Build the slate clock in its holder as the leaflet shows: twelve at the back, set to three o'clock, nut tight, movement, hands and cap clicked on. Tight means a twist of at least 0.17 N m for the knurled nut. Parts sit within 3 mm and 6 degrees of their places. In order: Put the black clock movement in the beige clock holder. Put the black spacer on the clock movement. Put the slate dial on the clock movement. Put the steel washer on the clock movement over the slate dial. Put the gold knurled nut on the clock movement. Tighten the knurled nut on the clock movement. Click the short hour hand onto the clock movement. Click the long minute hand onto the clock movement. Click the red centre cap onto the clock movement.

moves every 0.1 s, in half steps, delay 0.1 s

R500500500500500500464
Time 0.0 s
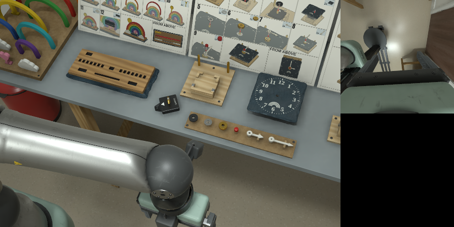C557 R485703316500600500593500463110e397629329

R499504510500496500500
R498512526500488500500
R494520544500478500500
R493528560500470500500
R492534570500464500500
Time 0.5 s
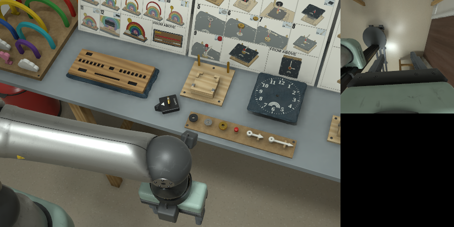C557 R484708325500600500598500478074e396629331

R492534574500462500500
R492534574500464500500
R492534574500464500500
R492534574500464500500
R490534573500464500500
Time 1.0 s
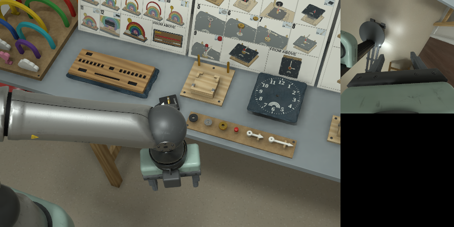C557 R482717345500600499599500513074e397629333

R490534573502464500500
R492534574502464500500
R492534574500464500500
R492534574500462500500
R492534574500462500500
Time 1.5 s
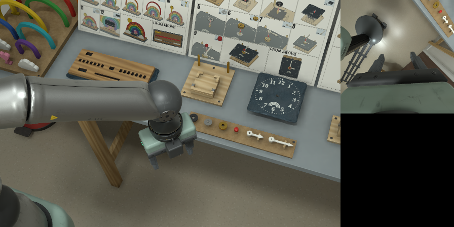C557 R479727365500600500588500547074e403630336

R492534574502464500500
R492534574502464500500
R492534574500464498500
R492534574500464498500e541514513
R492534574500464500500
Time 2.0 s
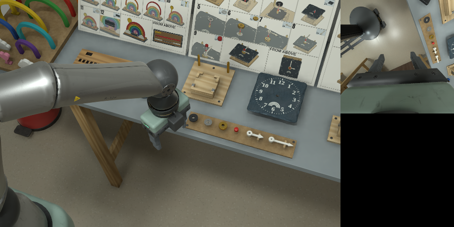C557 R477736386500600500567500574074e412633340

R494534572500464500500
R492534574502464500500
R490534573502464500500
R492534572500464500500
R492534574500464500500
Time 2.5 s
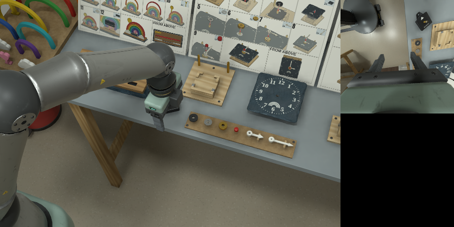C557 R475746406500600500538501593074e425639348

R492534574502464500500
R492534574502462498500
R492534574500464498500
R492534574500464500500
R492534574500464500500
